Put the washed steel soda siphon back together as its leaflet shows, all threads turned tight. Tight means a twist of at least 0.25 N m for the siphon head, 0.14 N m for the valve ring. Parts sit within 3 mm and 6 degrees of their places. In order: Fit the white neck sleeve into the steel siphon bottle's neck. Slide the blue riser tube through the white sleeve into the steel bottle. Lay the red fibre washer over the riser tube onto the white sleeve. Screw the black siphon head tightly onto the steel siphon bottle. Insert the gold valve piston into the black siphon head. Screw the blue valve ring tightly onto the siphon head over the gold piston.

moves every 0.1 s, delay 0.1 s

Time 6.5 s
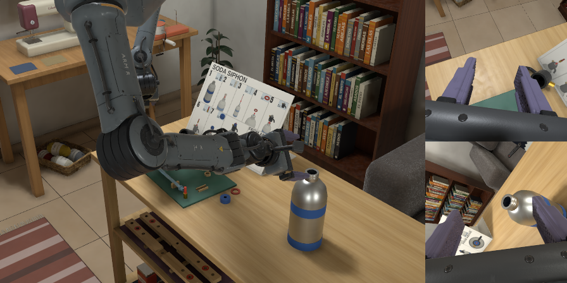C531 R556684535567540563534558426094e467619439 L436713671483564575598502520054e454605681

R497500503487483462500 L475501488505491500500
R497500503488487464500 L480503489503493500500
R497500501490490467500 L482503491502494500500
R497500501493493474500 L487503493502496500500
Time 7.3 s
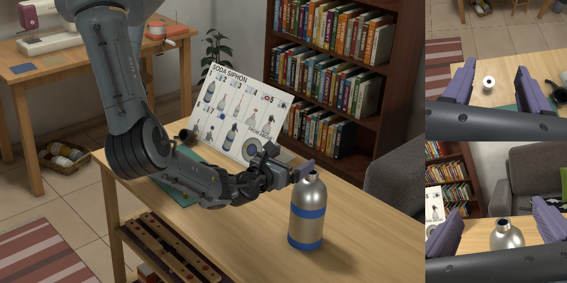C531 R554684536567507574574500433094e469624446 L424715665473559576594500534054e445610675

hold
hold
hold
R500502500 L500502500
R500507500e500507500 L500507500e500507500
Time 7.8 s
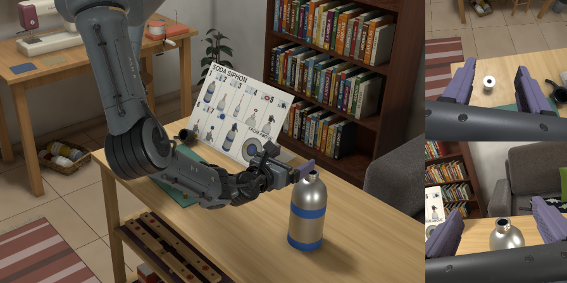C531 R554684536567507574574500433094e469624446 L424715665473559576594500534054e445610675

R500514500e500515499 L500515500e500515500
R500521500e500520500 L500521500e500521499
R500526500e500522503 L500525500e499523497
R500524500e500522502 L500524500e499522498
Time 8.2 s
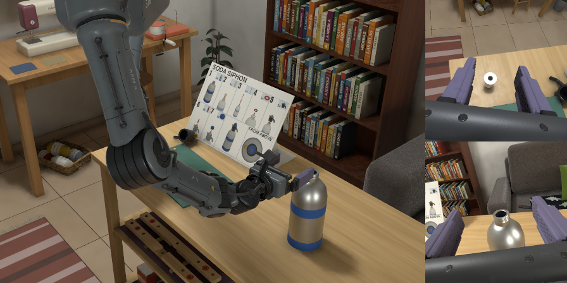C531 R554693536567507574574500433094e469632447 L424724665473559576594500534054e445619674

R500522500e500521500 L500521501e500521499
R500520500e500520499 L500519500e500520501
R500520500e500520499 L500520500e500520501
R500521500e500520500 L500521500e500521500
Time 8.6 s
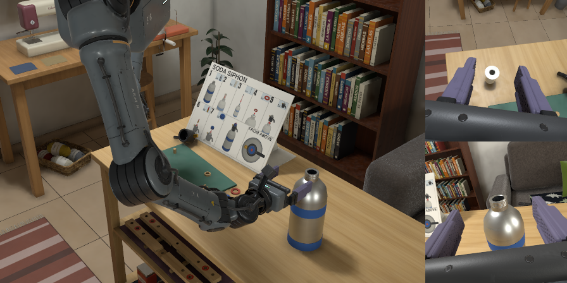C531 R554701536567507574574500433094e469639447 L424732665473559576594500534054e445626674

R500520500e500520500 L500521500e500521500
R500519500e499520499 L500519500e500520501
R500515500e499518496 L500515500e502518503
R500508500e500511495 L500508500e502511504
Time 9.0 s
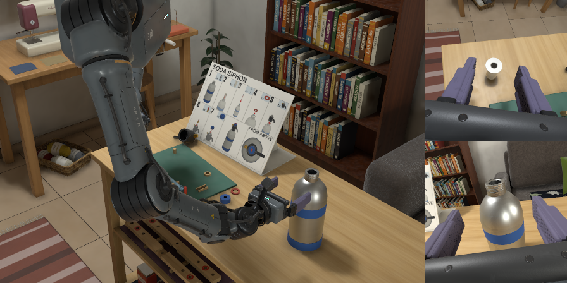C531 R554710536567507574574500433094e469648447 L424741665473559576594500534054e445635674

Re500504498 Le501503502
hold
hold
hold
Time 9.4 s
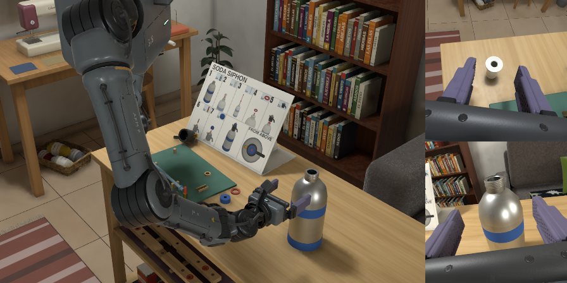C531 R554711536567507574574500433094e469651446 L424742665473559576594500534054e445637675

R501501501 L500501500
R506502507 L499504503
R513502514 L498508506
R519502521 L497512510501500500500
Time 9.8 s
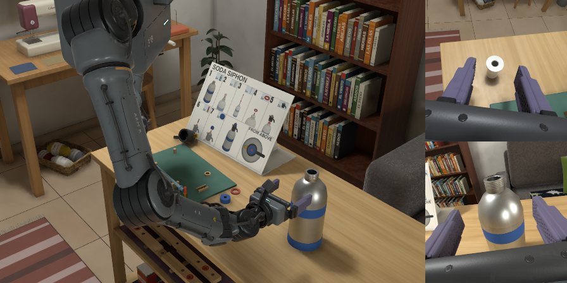C531 R556712538567507574574500433094e470652447 L423744666473559576594500534054e445637675

R522503525 L496514512
R523504526 L496514512
R523504525 L496512513
R520506521 L496511512
